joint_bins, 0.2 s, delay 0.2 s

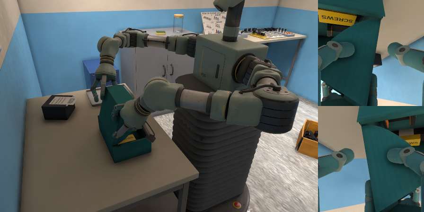R joints 92 43 -86 101 -100 63 87, 575 -90 155, 30 59 -75, -71 66 24, 52, tips 0 -34 146, 29 17 146, -30 17 146. L joints 103 49 -102 103 -89 53 86, 569 138 154, 32 -57 -75, 68 70 -24, 52, tips 0 34 147, 29 -17 146, -30 -17 147. Torso joints 273. Base. Camera 726 757 602, -38 -78 -50, -91 42 3

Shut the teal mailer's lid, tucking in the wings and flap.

109 137 131 152 67 118 157 94 128 128 128 128 128 128 128 128 128 106 139 136 152 47 125 175 93 128 128 128 128 128 128 128 128 128 128 128 128 128
